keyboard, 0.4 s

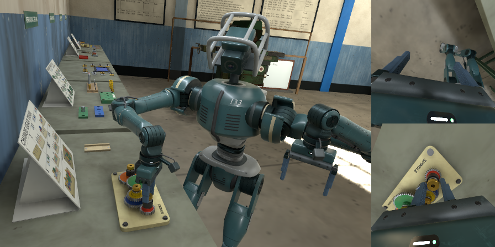R -70 523 727, -1 100 0, -24 0 -97, 35. L 391 399 676, 1 100 1, -83 0 56, 110. Base. Camera 607, 3 34 94, 100 -10 0

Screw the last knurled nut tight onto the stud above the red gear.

R> q9 x20
